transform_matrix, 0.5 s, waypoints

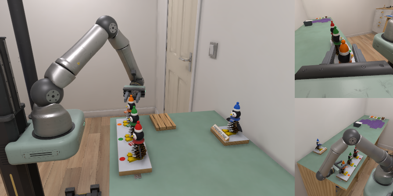R 375 96 145, -25 -96 -12, -97 25 1, 45. Base. Camera 303 -783 485, 16 92 -35, 99 -17 0
matrix: -0.021 -0.967 -0.252 0.375 -0.116 0.253 -0.960 0.096 0.993 0.009 -0.118 0.145; gripper: 0.045
base: 0.000 0.000 0.000

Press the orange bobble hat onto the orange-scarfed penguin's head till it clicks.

matrix: -0.156 -0.942 -0.296 0.390 -0.453 0.335 -0.826 0.047 0.878 0.005 -0.479 0.218
